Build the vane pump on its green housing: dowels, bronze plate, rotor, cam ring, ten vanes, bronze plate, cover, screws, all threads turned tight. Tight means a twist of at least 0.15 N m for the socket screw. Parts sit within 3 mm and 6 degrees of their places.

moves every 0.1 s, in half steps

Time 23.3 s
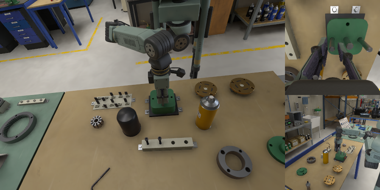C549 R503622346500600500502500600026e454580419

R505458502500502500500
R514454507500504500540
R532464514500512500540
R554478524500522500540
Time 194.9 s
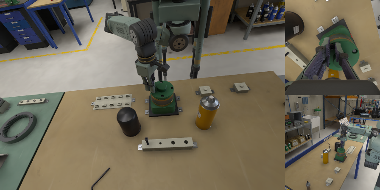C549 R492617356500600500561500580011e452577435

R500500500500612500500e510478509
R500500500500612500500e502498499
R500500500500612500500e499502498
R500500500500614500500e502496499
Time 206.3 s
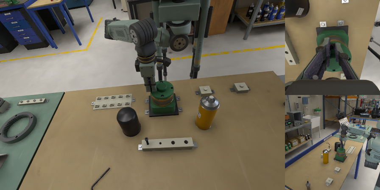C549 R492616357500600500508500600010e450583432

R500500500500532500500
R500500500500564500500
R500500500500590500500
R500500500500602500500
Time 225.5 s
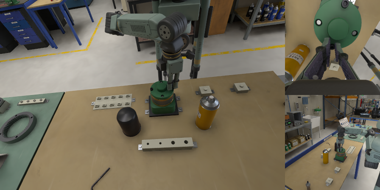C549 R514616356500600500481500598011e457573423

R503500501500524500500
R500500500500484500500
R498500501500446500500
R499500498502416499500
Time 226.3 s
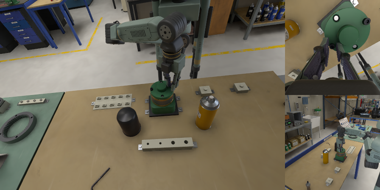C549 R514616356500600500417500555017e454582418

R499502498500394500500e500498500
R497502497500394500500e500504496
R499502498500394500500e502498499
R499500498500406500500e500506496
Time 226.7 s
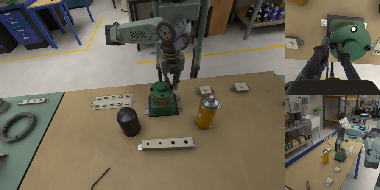C549 R514616356500600500401500484017e454583417

R500500500500422500491
R499500498500446500500
R498502496500472500500
R503500497502514499500
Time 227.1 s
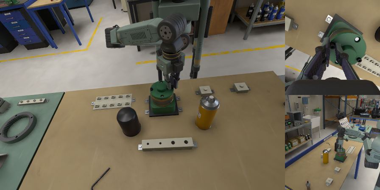C549 R514616356499600500414499448012e453586415

R501500497501552497500e505470517
R501500497499584498496
R502500499498600501500
R502500499498610501500
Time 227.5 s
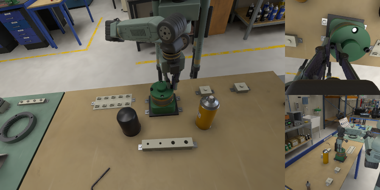C549 R514616356500600501400500497012e455578420

R502500499500610500500e510466522
R502500499500610500500e503488507
R502500499500610500500e500500500
R500500500498608501500e500502500
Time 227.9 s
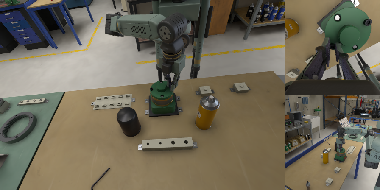C549 R514616356500600501427500568011e456574422

R500500500498608501510e502494505
R500500500500598500506e501498502
R501500502500580500500e499502498
R500500500500548500500
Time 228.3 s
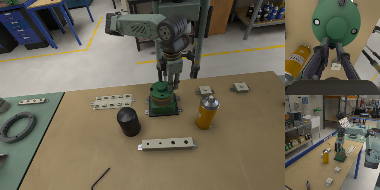C549 R514616356500600500486500599018e456574423

hold
hold
hold
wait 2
R500500500500470500500
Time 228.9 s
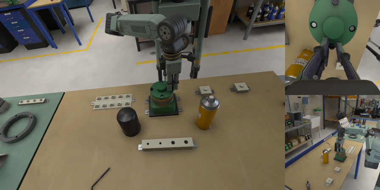C549 R514616356500600500494500600018e456573423

R500500500500438500500
R500502500500412500500
R498502501500400500500e490546472
R500500500500396500500e495524485
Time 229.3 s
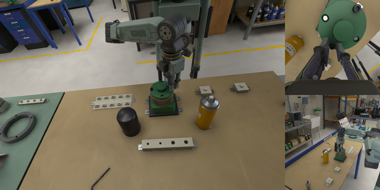C549 R514616356500600500442500581018e454582418

R500500500500396500500e501502497
R499500498500394500500e502496499
R499500498500396500500e501494502
R497500499500394500500e503494501
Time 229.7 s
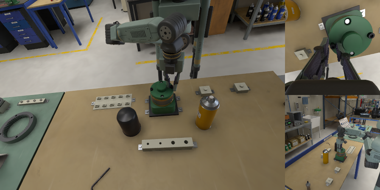C549 R514616356500600500402500521018e454582418

R497502499500396500500e502504495
R500500500500408500500
R499500498500422500491
R499500498500446500500
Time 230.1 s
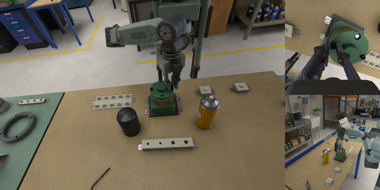C549 R514616357500600500410500456015e453586415

R500502496500474500500
R503500497500514500500e502486505
R503500497499552498500
R501500497499584498496
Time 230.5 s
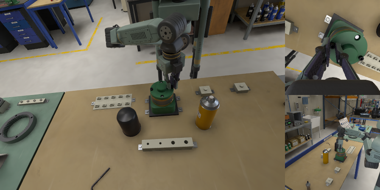C549 R514616357499600500408499462012e453585416

R501500497499598498500e512448532
R501500497500608500500
R501500497500610500500
R501500497498610501500e509472516
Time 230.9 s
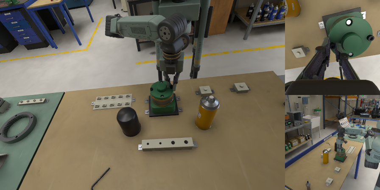C549 R514616357500600501405500532012e456574422

R499500498498608501500e500500500
R499500498498608501500e500500500
R499500498500606500500e502496504
R497500499500596500500e500500500
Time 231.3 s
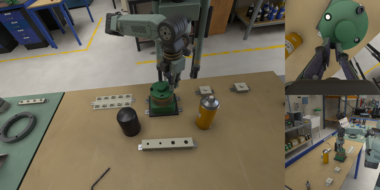C549 R515616356500600500451500587012e456573423

R498500501500582500510e497504499
R498500501499556503505
R496500502501528502500
R498498501500484500500
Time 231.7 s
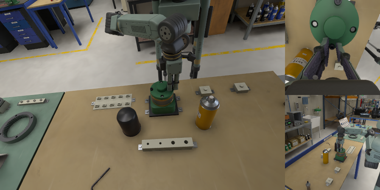C549 R514616356500600500490500600017e456573423

R500500500500444500500
R500502500500414500500
R500500500500400500500e489548470
R500500500500394500500e495526485
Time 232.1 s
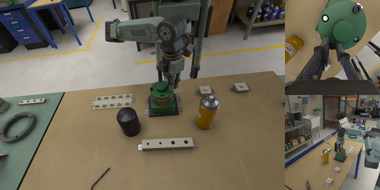C549 R514616356500600500442500581017e454581418

R500500500500390500500e500506496
R500500500500392500500e500506496
R499500498500392500500e501500497
R499500498500392500500e500504496
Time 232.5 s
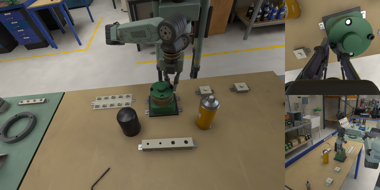C549 R514616356500600500401500516017e454583417

R499500498500394500492e501500497
R500500500500402500500
R500500500500420500500e498524481
R502500499500452500500
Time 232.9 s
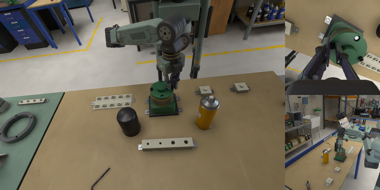C549 R514616356500600500413500451012e453586415

hold
R503500501500498500497
R503500501500500500497
R503500501500506500497
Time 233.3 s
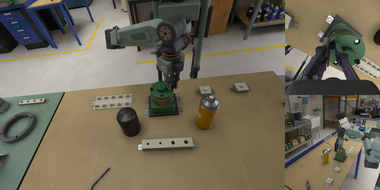C549 R514616356500600500417500444011e453587415

R503500501500532500497
R503500501500560500497
R503500501500584500497e509454526
R503500501500600500500
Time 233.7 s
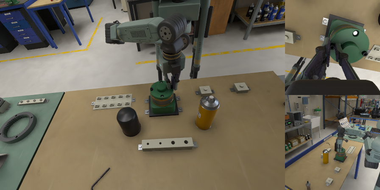C549 R514616356499600500401499485011e454582418

R503500501500608500500
R503500501499610498500e511460526
R503500501499608498500e506480515
R503500501500606500500e502496504
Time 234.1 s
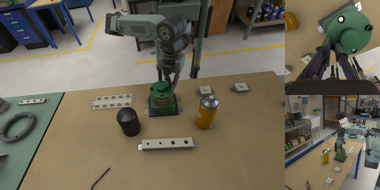C549 R514617356500600500418500558011e456573423

R503500501500606500500e500500500
R503500501500604500500e500498500
R503500501500594500500e497506497
R503500501500580500506e500500500
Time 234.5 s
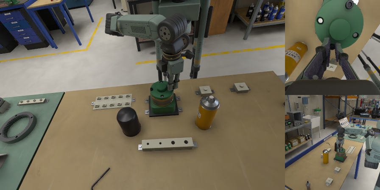C549 R514617356500600500474500596011e456573423

R501500502500556500500e501498502
R501500502500528500500e497506497
R500500500500484500500
R500500500500444500500
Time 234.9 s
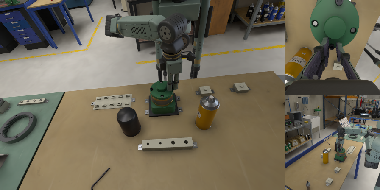C549 R514617356500600500480500598017e456575422

R500500500500416500500
R500500500500402500500e491540475
R499500498500396500500e497518488
R499500498500394500500e499508494
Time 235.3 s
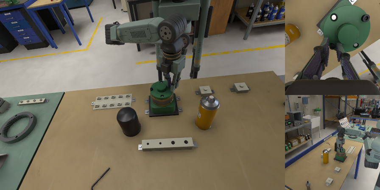C549 R514616356500600500423500563017e454582417

R499500498500396500500e502498499
R500500500502392499500e502492504
R497500499500394500500e501498502
R499500498500394500500e497518488
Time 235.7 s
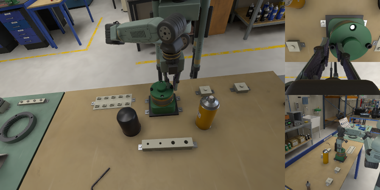C549 R514616356500600500400500493017e454582418

R502500499500408500500e499510492
R502500499500422500492e499506494
R498500501500446500500
R500500500500474500500
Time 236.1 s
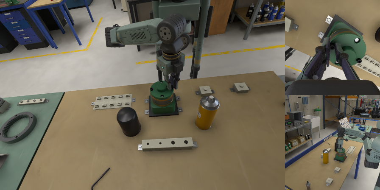C549 R514616356500600500415500447011e453585416

R503500501500518500500
R503500501500558500500
R501500502500586500497e511452530
R501500502500602500500
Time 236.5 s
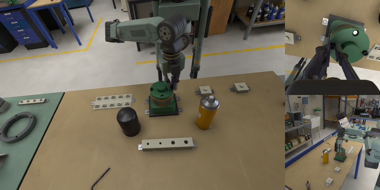C549 R514616356500600500401500487011e454580419

R503500501500608500500
R503500501500612500500e509470516
R503500501500610500500e500498500
R503500501500610500500e500498500
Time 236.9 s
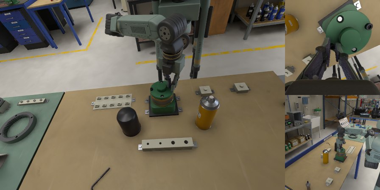C549 R514617356500600500421500561011e456574423

R503500501500608500500e502496504
R503500501500606500506e499504498
R503500501500596500500e499504498
R501500502500582500500e497510493
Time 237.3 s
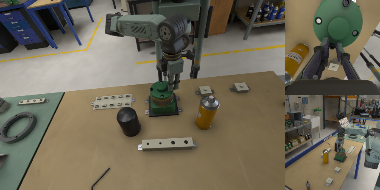C549 R515617356500600500480500598017e456574423

R500500500500548500500
R500500500500518500500
hold
hold
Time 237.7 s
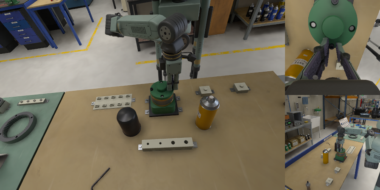C549 R515616356500600501495499600017e456574422

R499500498500470500500
R499500498500438500500
R499500498500412500500
R500500500500400500500e492532482
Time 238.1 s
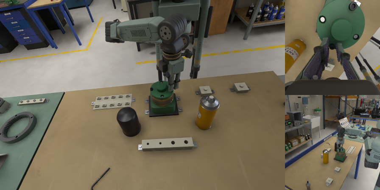C549 R514616356500600500451500587017e454580419

R500500500500394500500e496516491
R498500501500394500500e501502497
R499500498502396499500e500500500
R499500498502392499500e500504496
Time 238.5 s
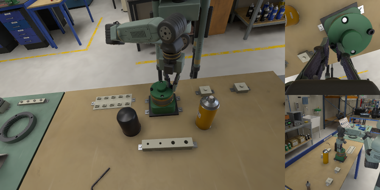C549 R514616356500600501405500530017e454582417

R498500496500392500500e500500500
R499502498500396500500e498510495
R500500500500406500500e497518488
R500500500500424500492e498506496
